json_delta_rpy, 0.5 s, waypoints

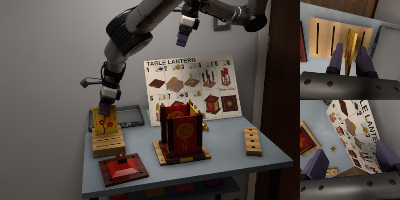R 364 -240 369, 34 -3 -94, 32 -94 14, 94. L 581 67 139, 28 23 -93, 61 -79 -1, 28. Base. Camera -89 939 593, 43 -82 -36, -89 -44 -6

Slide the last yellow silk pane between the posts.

{"right": {"position": {"x": -0.1, "y": -0.4, "z": -0.9}}, "left": {"position": {"x": 0.2, "y": -0.3, "z": 0.4}, "rotation": {"roll": -0.3, "pitch": -0.3, "yaw": -0.1}, "grip": 0.00}, "base": {"forward": -0.1, "left": 0.2, "turn_left": 0.0}}
